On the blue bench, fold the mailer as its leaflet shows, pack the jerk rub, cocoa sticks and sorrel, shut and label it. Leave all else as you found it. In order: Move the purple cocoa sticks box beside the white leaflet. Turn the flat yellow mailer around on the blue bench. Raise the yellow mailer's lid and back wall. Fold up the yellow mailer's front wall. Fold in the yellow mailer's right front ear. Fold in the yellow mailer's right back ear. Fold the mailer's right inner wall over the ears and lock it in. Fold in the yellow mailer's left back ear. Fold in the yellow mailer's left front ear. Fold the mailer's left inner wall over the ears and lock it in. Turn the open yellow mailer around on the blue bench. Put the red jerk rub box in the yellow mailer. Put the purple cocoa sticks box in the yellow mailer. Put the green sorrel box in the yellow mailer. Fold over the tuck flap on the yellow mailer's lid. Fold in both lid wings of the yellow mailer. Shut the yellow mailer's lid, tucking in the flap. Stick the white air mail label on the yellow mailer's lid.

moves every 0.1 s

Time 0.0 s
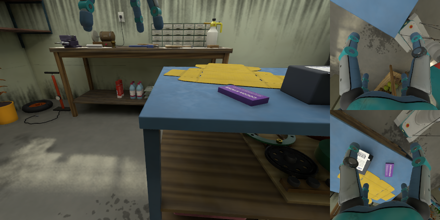C525 R575474305499600500406499535126t500427623i572500623m500572623r428500623e613433245 L482489321499600501593501464126t500573623i573500623m500427623r427500623e411447314 E520525

R500498499 L500499499
R500496499 L500496499
R499490499e502505504 L500490499e501500501
R499483499e503505507 L499483499e501496502
R500478499e502498506 L499478499e501490501
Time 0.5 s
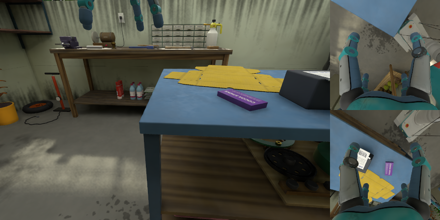C525 R575473305499600500406499534126t500427623i572500623m500572623r428500623e614439246 L482489321499600500593501464126t500573623i573500623m500427623r427500623e411450314 E520525

R499473498e499492505 L500473499e502485500
R499472498e498491505 L500472498e502484500
R500474499e498489504 L500474499e502484500
R500476500e498487503 L500476500e501483500
R500478499e499486502 L499478499e500483499
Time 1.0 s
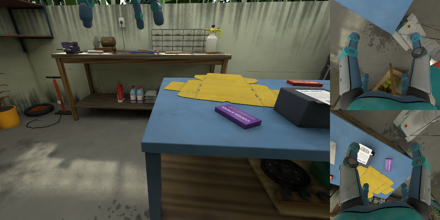C525 R575472306499600500406499534126t500427623i572500623m500572623r428500623e613446249 L482488321499600500593501464126t500573623i573500623m500427623r427500623e412454315 E520525

R499478499e499487502 L499478499e500483499
R499477499e498487503 L500477499e501482500
R500476500e498487503 L500476499e501482500
R500477499e498487503 L500477499e501483500
R500482499e499490503 L500481499e501486500
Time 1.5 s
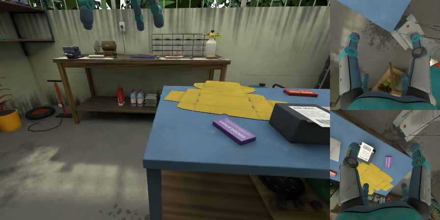C525 R575473306499600500406499534126t500427623i572500623m500572623r428500623e612451250 L482489321499600500593501464126t500573623i573500623m500427623r427500623e413457315 E520525

R499488499e500494502 L500488499e500491501
Le501499501
hold
hold
R500496499
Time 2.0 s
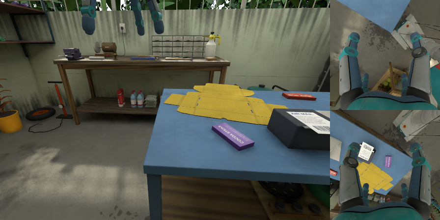C525 R575475306499600500406499534126t500427623i572500623m500572623r428500623e612453251 L482491321499600500593501464126t500573623i573500623m500427623r427500623e413459315 E520525

R500497499 L499497499
E497500
E480498
E450496
L500498499 E416494
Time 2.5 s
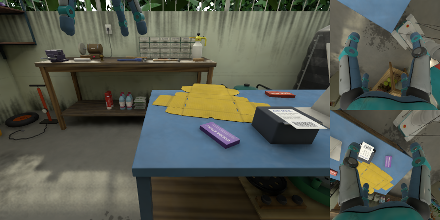C524 R565475314499600499403499523126t500427623i572500623m500572623r428500623e608453264 L470491319499600500597501476126t500573623i573500623m500427623r427500623e403459304 E514525

E389492
E376491
E381491
E402493
E436495
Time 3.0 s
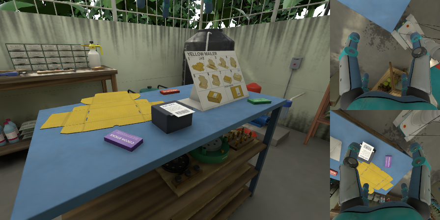C522 R508476334500600499405499468126t500427623i572500623m500572623r428500623e570454314 L425492287499600500595501531126t500573623i573500623m500427623r427500623e375460239 E482523

hold
hold
hold
hold
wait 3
E510501
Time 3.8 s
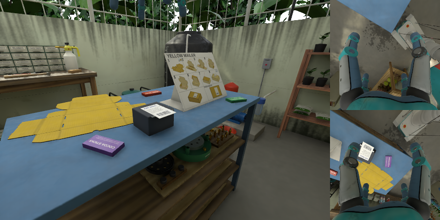C522 R495476334500600499410499457126t500427623i572500623m500572623r428500623e559454321 L418492278499600500591501541126t500573623i573500623m500427623r427500623e374460225 E475522

E532501
E563502
E594503
E622504
E643505
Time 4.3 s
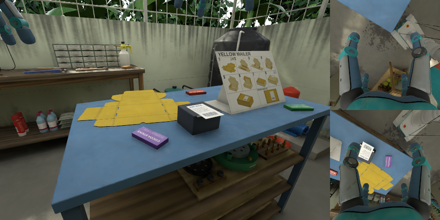C522 R533476329499600499400499491126t500427623i572500623m500572623r428500623e589454295 L442492304499600500600501508126t500573623i573500623m500427623r427500623e383460268 E495523

E655506
E659506
E653506
E638505
E615504
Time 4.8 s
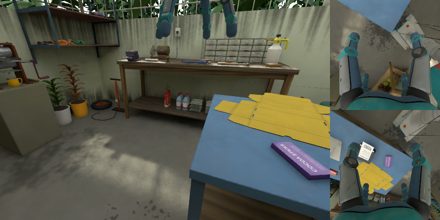C524 R601475272499600500426499567126t500427623i572500623m500572623r428500623e614453208 L520491322499600501573501432126t500573623i573500623m500427623r427500623e454459341 E542524

E586503
E552502
hold
hold
hold
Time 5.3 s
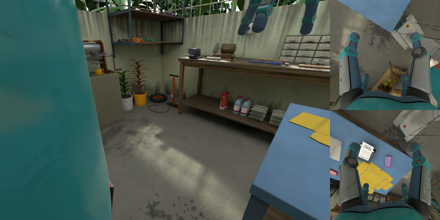C525 R611475240499600500449499586126t500427623i572500623m500572623r428500623e604453175 L549491312500600501549501413126t500573623i573500623m500427623r427500623e492459350 E560525

hold
hold
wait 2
B500500508
B500500524
L498499500 B500500542
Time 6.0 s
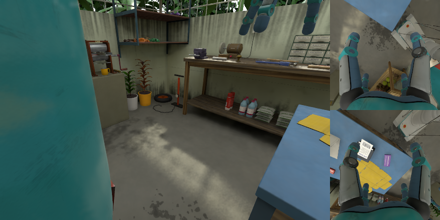C525 R611475240499600500450499586126t500427623i572500623m500572623r428500623e603453173 L549491311500600501549501413126t500573623i573500623m500427623r427500623e494459350 E560525

R497498501 B500502555
L498499501 B500503562
R501499501 B500505563
B500508558
B500510545
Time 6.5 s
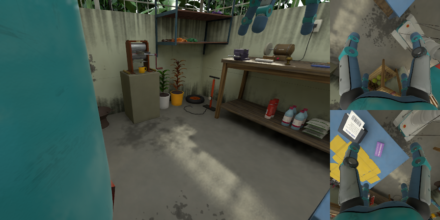C525 R611475240499600500450499586126t500427623i572500623m500572623r428500623e603453173 L549491312500600501549501413126t500573623i573500623m500427623r427500623e494459350 E560525

B500512529
L501499499 B500514513
R499499498 L501498498
hold
hold
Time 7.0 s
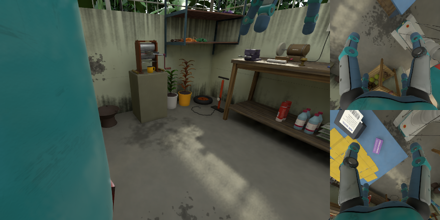C525 R611475240499600500450499586126t500427623i572500623m500572623r428500623e604453175 L549491311500600501549501413126t500573623i573500623m500427623r427500623e492459350 E560525

L499499500
hold
hold
hold
B500500500 E494500
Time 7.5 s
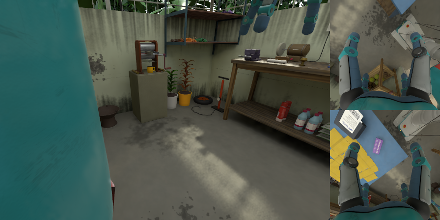C525 R611475240499600500450499586126t500427623i572500623m500572623r428500623e604453175 L549491312500600501549501413126t500573623i573500623m500427623r427500623e492459350 E560525

E476500
E448500
E416501
E386501
E363502
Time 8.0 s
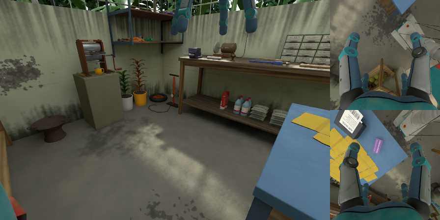C525 R597475279499600500421499561126t500427623i572500623m500572623r428500623e615453216 L513491323499600501578501438126t500573623i573500623m500427623r427500623e446459338 E538525

E347502
E340502
E341501
E351501
E370501
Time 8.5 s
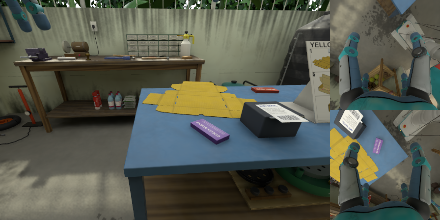C525 R524475332499600499402499483126t500427623i572500623m500572623r428500623e583452303 L435490299499600500599501516126t500573623i573500623m500427623r427500623e379458258 E490526

E396501
E428501
hold
hold
hold
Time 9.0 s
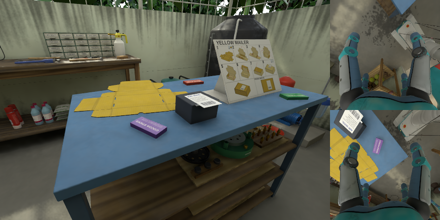C526 R489474334500600499412499453126t500427623i572500623m500572623r428500623e554452324 L415490274499600500589501546126t500573623i573500623m500427623r427500623e374458219 E472526

hold
hold
hold
hold
R500518503500503500500e509500501
R500538507500505500500e515500502
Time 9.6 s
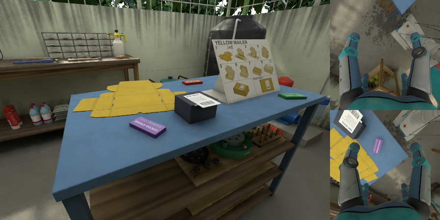C526 R489477334500600499411499454126t500427623i572500623m500572623r428500623e555452324 L415490274499600500589501546126t500573623i573500623m500427623r427500623e374458218 E472526

R500546509500507500500e514502502
R500545509500507500500e508511503
R500545509501507500500e503519504
R499545509501506500500
R499545509500506500500
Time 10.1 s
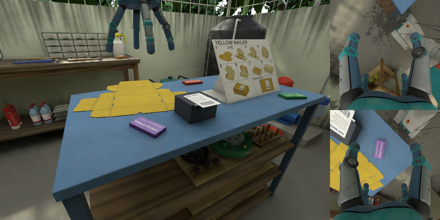C526 R488503340500600500406500466126t500427623i572500623m500572623r428500623e559459326 L415490274499600500589501546126t500573623i573500623m500427623r427500623e374458218 E472526

R500545509500507500500
R499544508501507501500
R499545508501507501500
R500545509500506500500
R500544509500506500500
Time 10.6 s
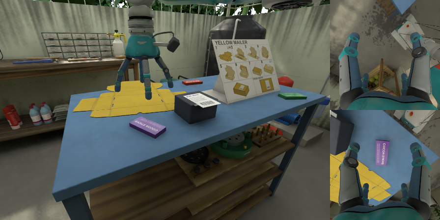C526 R488528345500600499402500478126t500427623i572500623m500572623r428500623e558473326 L415490274499600500589501546126t500573623i573500623m500427623r427500623e374458218 E472526

R500545509501507500500
R499542508501506500500
R500525504500504500500
R500507501
hold
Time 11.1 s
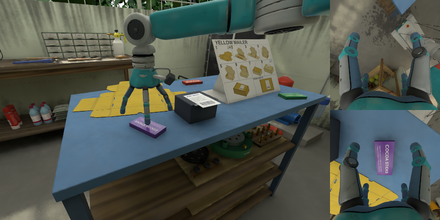C526 R487545348500600500401500487126t500427623i572500623m500572623r428500623e556482325 L415490274499600500589501546126t500573623i573500623m500427623r427500623e374458218 E472526

hold
hold
R501498499
R501504499t500508500i492500500m500492500r508500500
R500516500t500512500i488500500m500488500r512500500
R500523501t500511500i489500500m500489500r511500500
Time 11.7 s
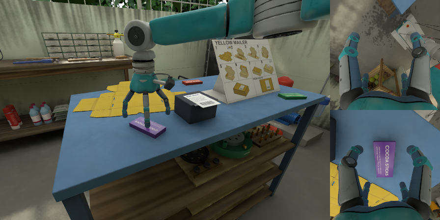C526 R487549349500600500401500487118t500434624i565500624m500565624r435500624e555484325 L415490274499600500589501546126t500573623i573500623m500427623r427500623e374458218 E472526

R500522501t500509499i490500499m500490499r510500499
R500518500t500506500i490500500m500490500r510500500
R501516499t500505500i489500500m500489500r511500500
R501511499t500505500i488500500m500488500r512500500
Rt500506500i489500500m500489500r511500500
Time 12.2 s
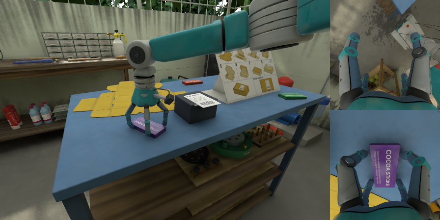C526 R487559349500600500401500487091t500445623i550500623m500550623r450500623e553489323 L415490274499600500589501546126t500573623i573500623m500427623r427500623e374458218 E472526

Rt500508500i489500500m500489500r511500500
Rt500508500i497500500m500501500r499500500
Rt500505500i502500500
Rt500499500i495500499m500494499r506500499
Rt500502500i488500498m500486498r514500498
